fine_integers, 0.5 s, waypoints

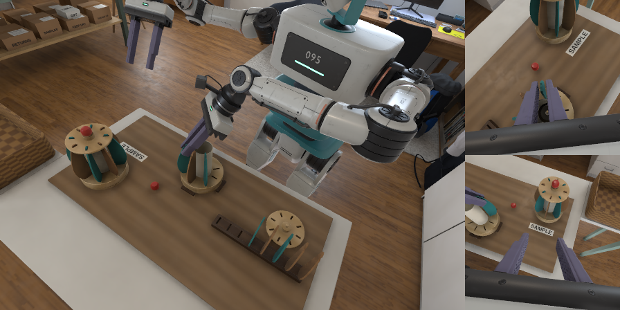R 481 -375 282, 52 26 -81, 44 -90 0, 56. L 520 -106 151, 48 -29 -83, -53 -85 0, 15. Base. Camera 792 270 656, -53 -41 -75, -70 70 11
48141,-37458,28181,-27938,-6399,-8955,5581,52033,-10613,15107,27533,-7833,8472,1520,0,0,0

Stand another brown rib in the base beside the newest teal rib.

48151,-37432,28197,-27939,-6399,-8954,5581,52074,-10425,18473,27581,-7716,8481,1520,4,1,-3
